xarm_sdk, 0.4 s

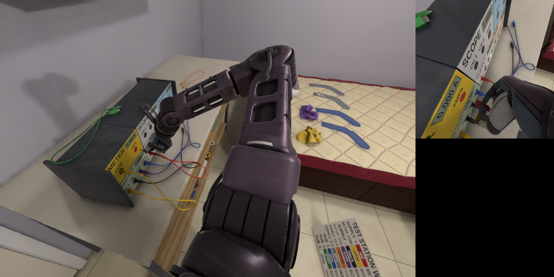R 427 -328 934, 39 67 -64, 20 -74 -64, 2, tips 15 28 91, 16 47 92, 5 38 53, -8 37 47, -18 35 43. Base. Head -65 44. Camera 85 -77 1368, 30 -64 -70, -91 -42 0
arm.set_servo_cartesian([427.4, -328.4, 933.5, -134.7, -25.0, -7.6])
arm.set_gripper_position(17)
arm.move_thumb(14.9, 28.0, 90.8)
arm.move_index(15.6, 46.5, 92.1)
arm.move_middle(5.5, 37.8, 52.6)
arm.move_ring(-8.2, 36.7, 46.6)
arm.move_little(-18.1, 34.8, 42.6)
base.move(0.0, 0.0, 0.0)
head.move(-65.0, 44.5)

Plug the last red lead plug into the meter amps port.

arm.set_servo_cartesian([432.3, -326.3, 933.2, -134.7, -25.0, -7.6])
arm.set_gripper_position(0)
arm.move_thumb(16.6, 37.3, 86.0)
arm.move_index(17.3, 37.7, 86.4)
arm.move_middle(5.5, 37.8, 52.7)
arm.move_ring(-8.2, 36.9, 46.3)
arm.move_little(-17.6, 34.2, 43.3)
base.move(0.0, -0.1, 0.0)
